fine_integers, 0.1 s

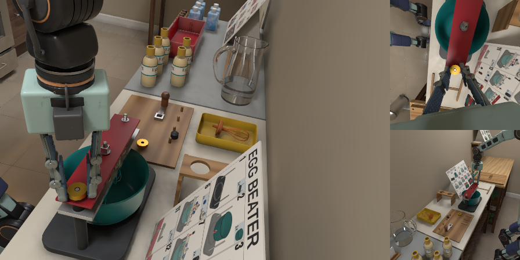R 499 -131 999, 0 0 -100, 90 43 0, 29. Base. Camera 672 -449 1380, -3 81 -59, 98 15 15
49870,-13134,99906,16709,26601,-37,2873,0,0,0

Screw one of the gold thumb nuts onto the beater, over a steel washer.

49926,-13036,100026,22400,21908,-34,100,6,0,0
